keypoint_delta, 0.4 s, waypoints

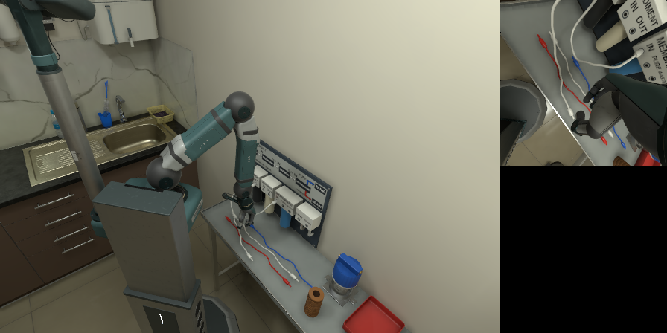R -4 978 853, -22 88 -43, 57 47 68, 12, tips 17 28 106, 17 66 107, 6 43 74. Base. Camera 1933, 1 59 81, 100 -3 0

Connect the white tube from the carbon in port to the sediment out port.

R476572459592520516607498524t500499500i500500500m500500500 B500500500
